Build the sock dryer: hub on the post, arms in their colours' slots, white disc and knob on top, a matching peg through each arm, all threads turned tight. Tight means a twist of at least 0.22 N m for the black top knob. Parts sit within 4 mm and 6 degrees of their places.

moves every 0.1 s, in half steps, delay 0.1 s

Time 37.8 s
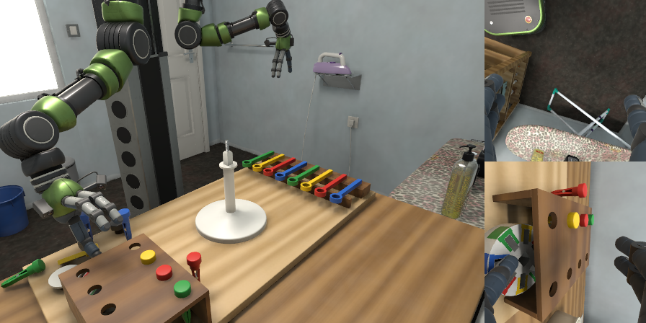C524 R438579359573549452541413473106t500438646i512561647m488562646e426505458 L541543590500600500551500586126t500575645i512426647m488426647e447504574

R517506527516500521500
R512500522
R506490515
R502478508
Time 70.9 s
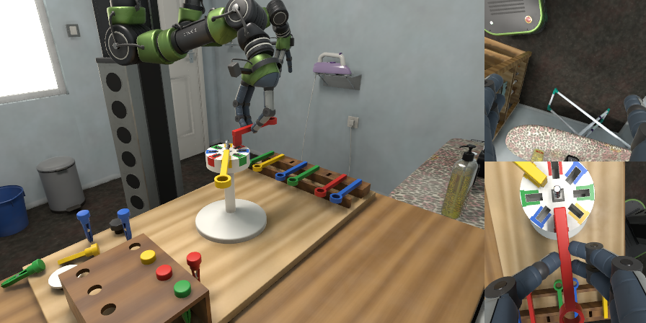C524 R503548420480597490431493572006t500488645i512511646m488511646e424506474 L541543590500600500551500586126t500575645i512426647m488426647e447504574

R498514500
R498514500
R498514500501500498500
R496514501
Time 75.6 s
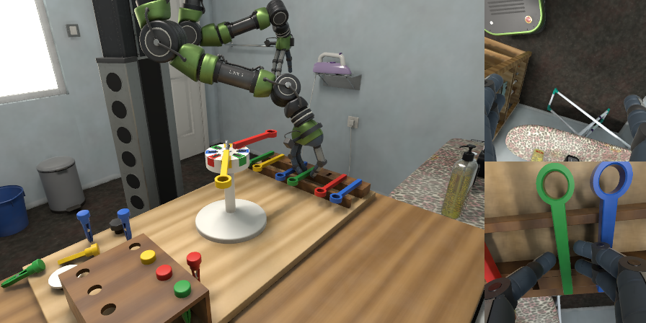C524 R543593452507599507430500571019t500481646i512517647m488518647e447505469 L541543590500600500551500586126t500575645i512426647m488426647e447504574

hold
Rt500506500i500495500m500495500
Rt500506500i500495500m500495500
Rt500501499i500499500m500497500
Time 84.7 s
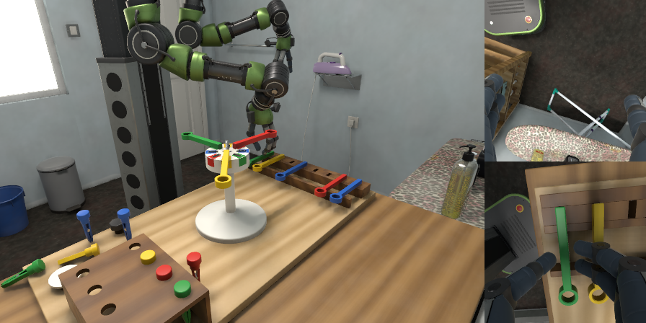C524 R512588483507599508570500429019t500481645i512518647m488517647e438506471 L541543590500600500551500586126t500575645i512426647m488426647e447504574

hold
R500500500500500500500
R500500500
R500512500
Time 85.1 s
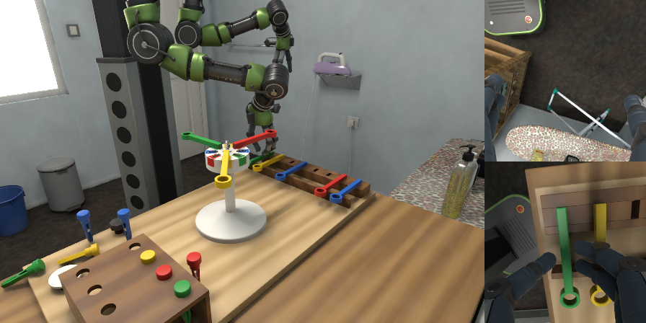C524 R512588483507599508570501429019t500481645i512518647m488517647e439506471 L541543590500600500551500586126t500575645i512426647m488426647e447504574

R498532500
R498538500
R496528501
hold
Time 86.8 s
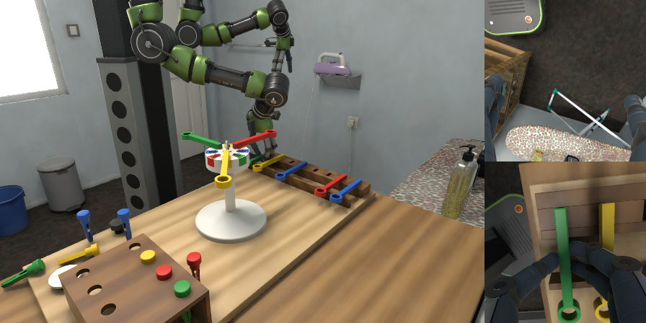C524 R512594483507599508570501429007t500487645i512511647m488511647e441506471 L541543590500600500551500586126t500575645i512426647m488426647e447504574

R498428499501500498500i500483492
R491398490501496481500
R482384478502490460500
R465378453498478443500
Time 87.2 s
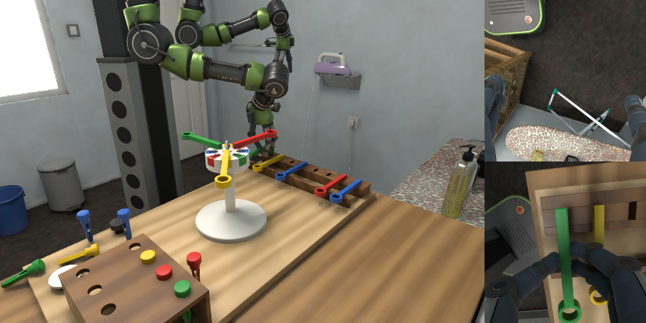C524 R513585483509599508571499429006t500488644i512511647m488511647e436506471 L541543590500600500551500586126t500575645i512426647m488426647e447504574

R451378428489466435500
R438388402474454439500
R431400384458448449500
R431414369444444467500
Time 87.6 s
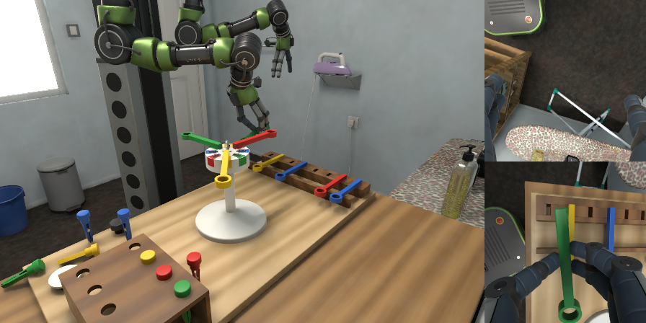C524 R507566473539591509576473441006t500488644i512511647m488511647e414505474 L541543590500600500551500586126t500575645i512426647m488426647e447504574

R435424360434442484500
R446430355428440500500
R457432350426440511500
R475430345431438522500
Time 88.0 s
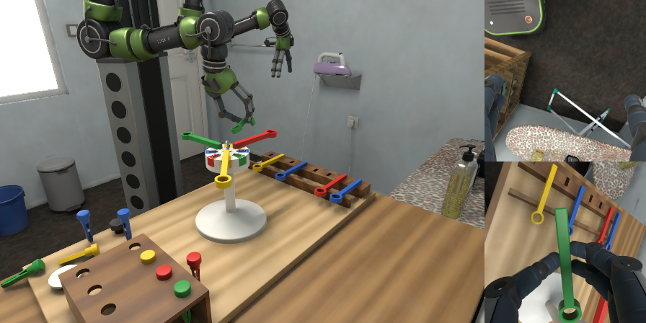C524 R497553452552585495583448480006t500488644i512511647m488511647e403502482 L541543590500600500551500586126t500575645i512426647m488426647e447504574

R490430341438438530500
R508430339448436540500
R523436339461434547500
R533450341481432554500
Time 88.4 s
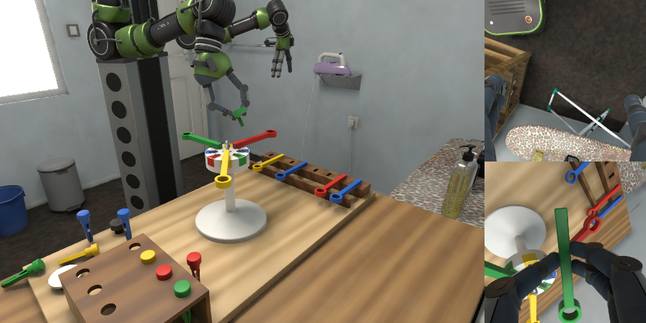C524 R495542427545588483588460527006t500488644i512511647m488511647e411504481 L541543590500600500551500586126t500575645i512426647m488426647e447504574

R539468345499432560500
R535500365520440561500
R527532390534450559500
R517558428535466549500
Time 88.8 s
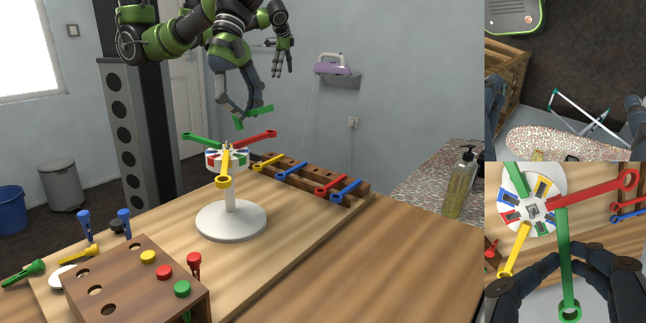C524 R500536403522597492579487561006t500488644i512511647m488511647e435506467 L541543590500600500551500586126t500575645i512426647m488426647e447504574

R508568459530480536500
R502552483518490520500
hold
hold
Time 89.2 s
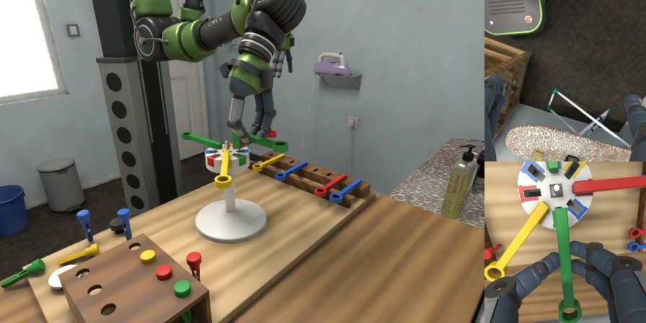C524 R502546394499599511571493570006t500488644i512511647m488511647e450503455 L541543590500600500551500586126t500575645i512426647m488426647e447504574

Rt500518491m500481491
hold
hold
R498502500
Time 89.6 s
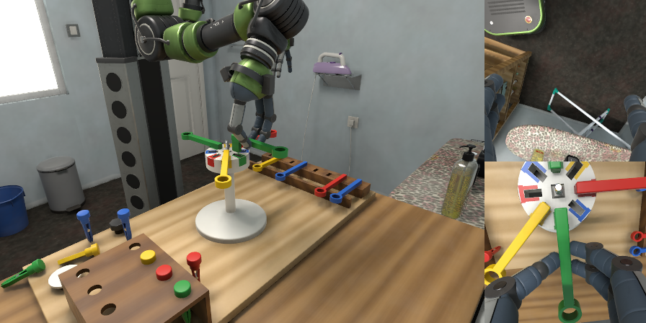C524 R502548394497599512570493571006t500488644i512511647m488511647e450502454 L541543590500600500551500586126t500575645i512426647m488426647e447504574

R498506500500498498500
R498510500
R498514500
R498514500
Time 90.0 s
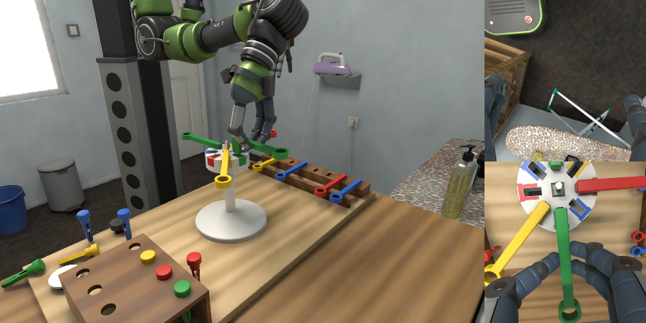C524 R502548393498599512570493571006t500488644i512511647m488511647e450502454 L541543590500600500551500586126t500575645i512426647m488426647e447504574

R498514500
R498514500
R497514503498500499500
R497514503497500497500
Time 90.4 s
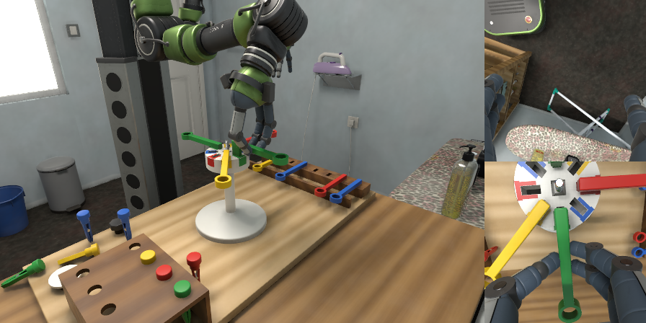C524 R502551393498599512570493571006t500488644i512511646m488511647e450503454 L541543590500600500551500586126t500575645i512426647m488426647e447504574

R497514503
R497514503
R497514503497500497500
R497514503
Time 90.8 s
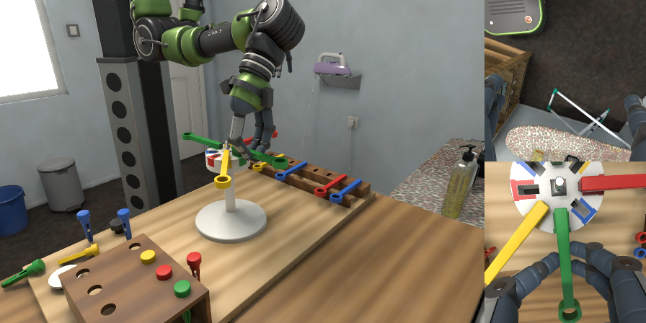C524 R502554394499599511570493571006t500488644i512511646m488511647e449503455 L541543590500600500551500586126t500575645i512426647m488426647e447504574

R499510502
hold
hold
hold
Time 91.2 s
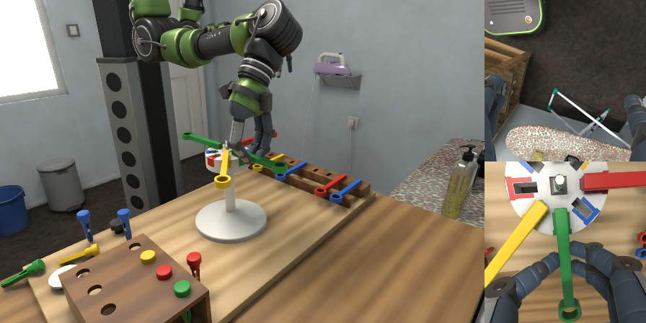C524 R502556394500600510569493572006t500488644i512511646m488511647e448503456 L541543590500600500551500586126t500575645i512426647m488426647e447504574

R498498500t500516493i500485493m500483492
Rt500508497i500493497m500492497
R498496500t500499500i500501500m500501500
Rt500498500i500502500m500502500
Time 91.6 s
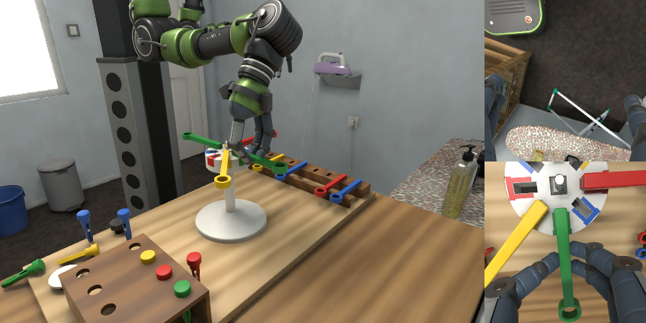C524 R502556394500600510569493572007t500487645i512511646m488511647e448503456 L541543590500600500551500586126t500575645i512426647m488426647e447504574

R498494500t500497500i500503500m500503500
R497490503t500497500i500503500m500503500
R496462507500502500500i500503500m500503500
R494436518497508495500i500503500m500504500
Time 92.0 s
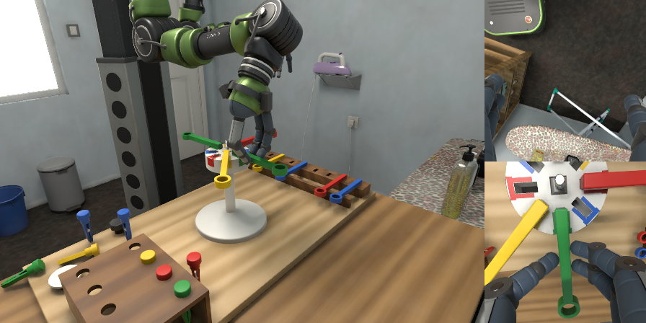C524 R502555394500600510569493572013t500484645i512514647m488514647e448503456 L541543590500600500551500586126t500575645i512426647m488426647e447504574

R488430551482526478500t500499500m500503499
R480446590466546457500
R470476632466566441500
R465500660476578432500t500499501
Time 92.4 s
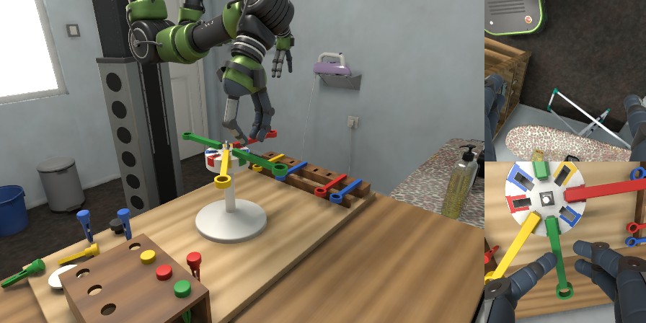C524 R501546399510599501576491564018t500482645i512517647m488517647e441505462 L541543590500600500551500586126t500575645i512426647m488426647e447504574

R468518673502582434500
R481530674524582440500t500499500
R503536671547582451500
R524540667564578461500
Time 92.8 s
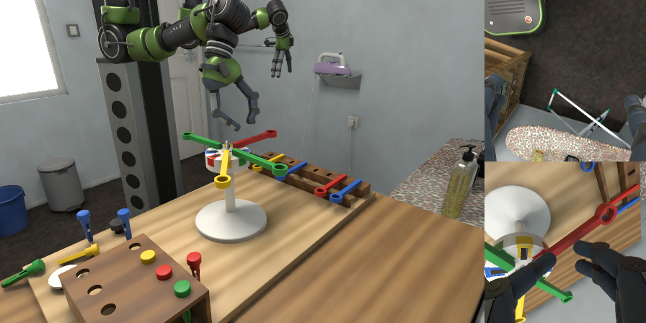C524 R498547425542589483589464528019t500481646i512517647m488518646e415505479 L541543591500600500551500586126t500575645i512426647m488426647e447504574

R550540661574576473500
R568542654579572486500
R580550643575568503500
R581564630567562520500
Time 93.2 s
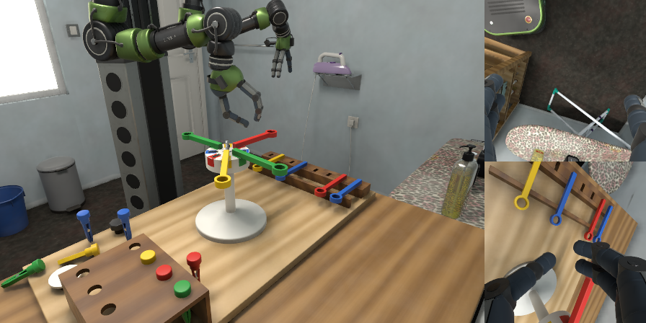C524 R504553451553585493581447474020t500481645i512517647m488518646e408504479 L541543590500600500551500586126t500575645i512426647m488426647e447504574

R575584607551554538500
R563602585536544553500
R546612560522532560500
R533614541513520561500
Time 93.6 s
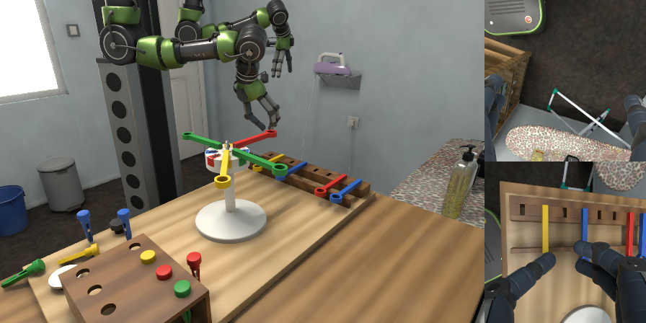C524 R516566470538592505573473437020t500481645i512517647m488518646e423506473 L541543590500600500551500586126t500575645i512426647m488426647e447504574

R519606526506512548500
R510592514502506532500
R501562506500502516500
hold
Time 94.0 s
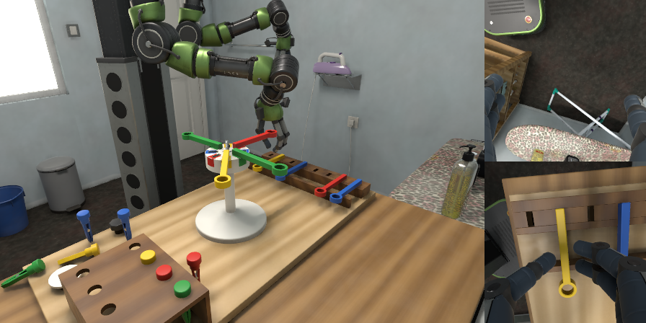C524 R520584475510599507570498429020t500481645i512517647m488518646e444505469 L541543590500600500551500586126t500575645i512426647m488426647e447504574

R496510501500500502500
hold
hold
hold
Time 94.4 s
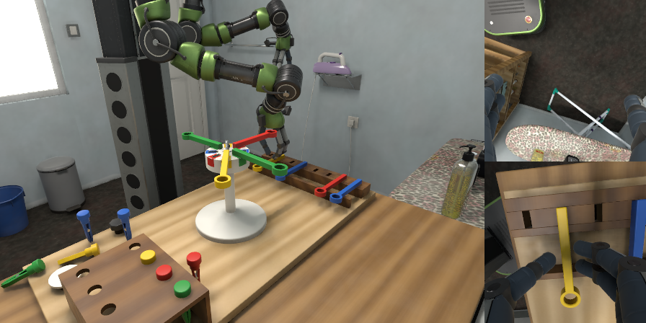C524 R520588476507599507570500429020t500481645i512517647m488518646e447505469 L541543590500600500551500586126t500575645i512426647m488426647e447504574

R500520500
R500538500
R498538500
hold
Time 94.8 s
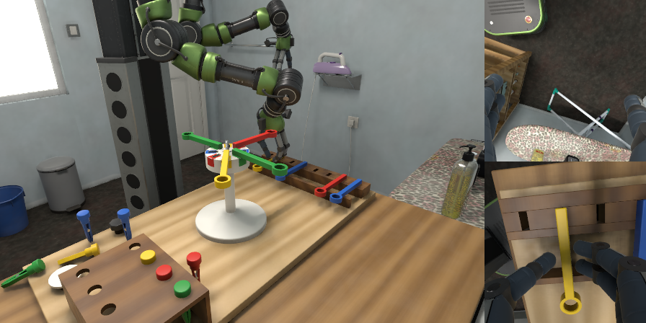C524 R520592476507599508570500429020t500481645i512517647m488518646e448504469 L541543590500600500551500586126t500575645i512426647m488426647e447504574

hold
hold
hold
Rt500503500i500496500m500496500
Rt500504500i500495500m500495500
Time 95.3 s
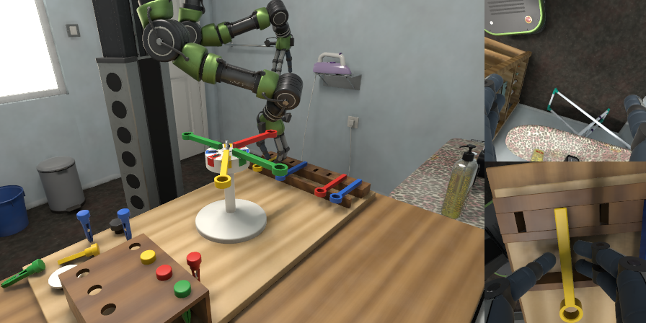C524 R520593476507599507570500429019t500481645i512517647m488518646e449504469 L541543590500600500551500586126t500575645i512426647m488426647e447504574

Rt500504500i500495500
Rt500504500i500495500m500495500
Rt500504500i500495500m500495500
Rt500499500i500499500m500495500
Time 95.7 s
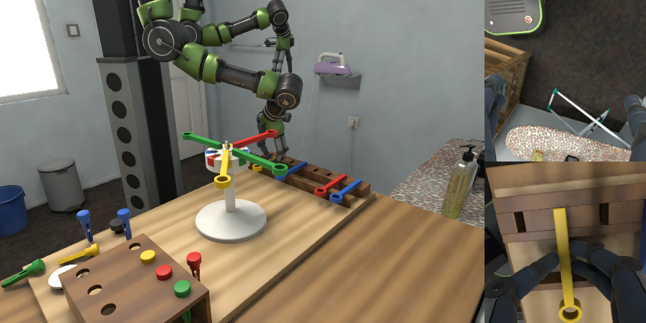C524 R520593476507599507570500429010t500485645i512512647m488513647e449504469 L541543590500600500551500586126t500575645i512426647m488426647e447504574

Rt500504498i500496498m500497498
R498500500t500513494i500490495m500492496
Rt500520490i500485493m500487494
Rt500520490i500484493m500486494
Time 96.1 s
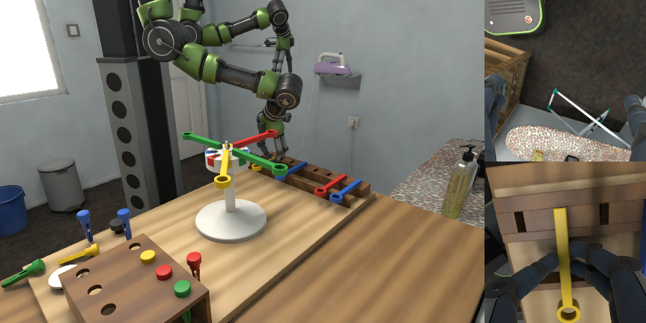C524 R520593476507599507570500429007t500487645i512511646m488511646e449504469 L541543590500600500551500586126t500575645i512426647m488426647e447504574

R498492500
R498462500m500485493
R493424498500506498500
R474396488501526496500
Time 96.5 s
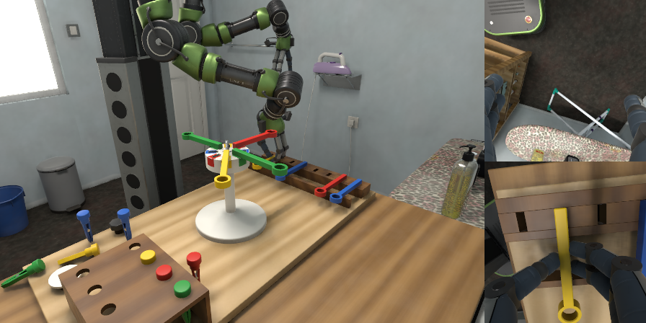C524 R520591476507599507570500429006t500488644i512511646m488511646e449504469 L541543590500600500551500586126t500575645i512426647m488426647e447504574

R448382476501552496500
R415382458500588502500
R391388445500616508500
R381396431502636514500
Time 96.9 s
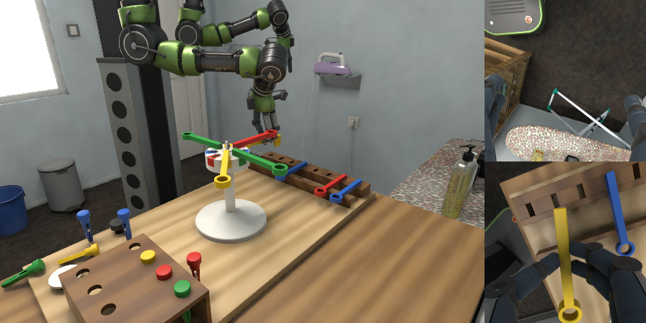C524 R512573471510599504545499411006t500488644i512511646m488511646e434506471 L541543590500600500551500586126t500575645i512426647m488426647e447504574

R387404422500646516500
R405408411498650517500
R425412400495650514500
R447414383492650510500
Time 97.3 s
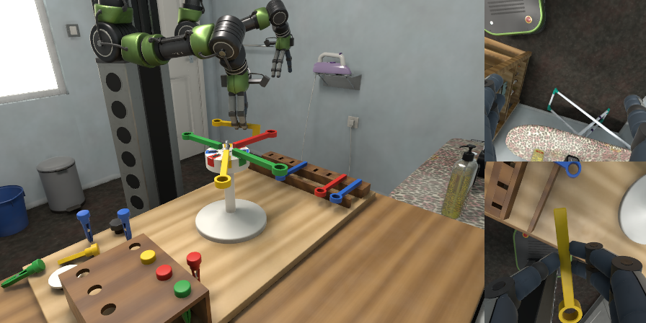C524 R495557458503600499468500405006t500488644i512511646m488511646e412504479 L541543590500600500551500586126t500575645i512426647m488426647e447504574

R467416370489650505500
R483430362486648502500
R490450366484638500500
R495488392485608498500t500518492i500483492
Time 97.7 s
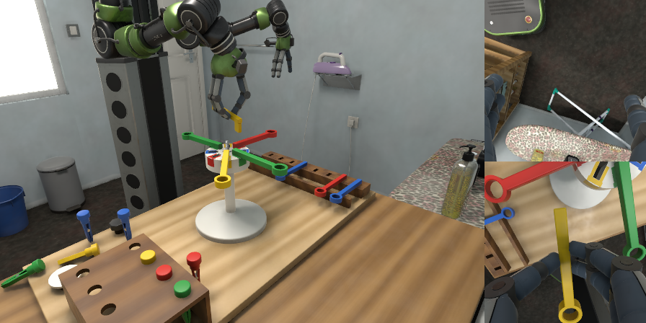C524 R490545438496600494409493459006t500488644i512511646m488511646e409503487 L541543590500600500551500586126t500575645i512426647m488426647e447504574

R498522426487572497500
R498532461491538498500
R497524482496518499500
hold
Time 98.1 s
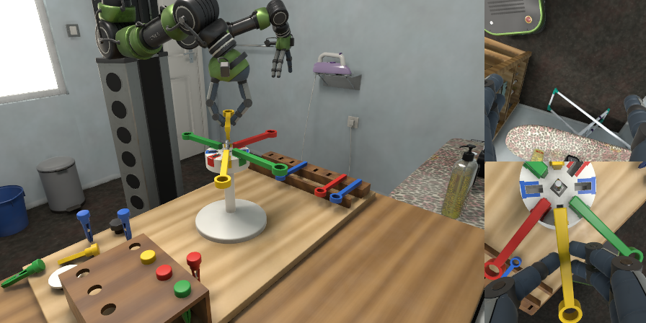C524 R489547426493599491400493499006t500488644i512511646m488511646e411503487 L541543590500600500551500586126t500575645i512426647m488426647e447504574

hold
R500500500
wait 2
R498502500498500500500
R499506502494498500500
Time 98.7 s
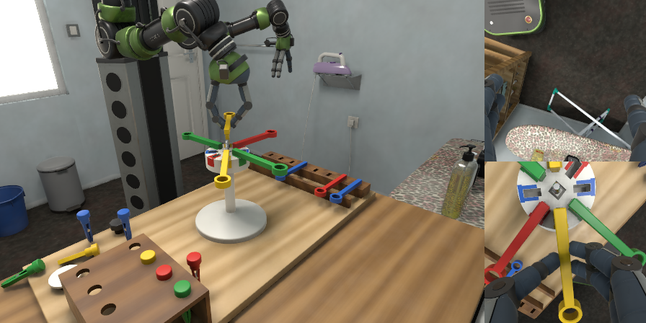C524 R489547425493599490400493501006t500488644i512511646m488511646e411503487 L541543590500600500551500586126t500575645i512426647m488426647e447504574

R499510502492498500500
R499514502
R498514500
R496516501
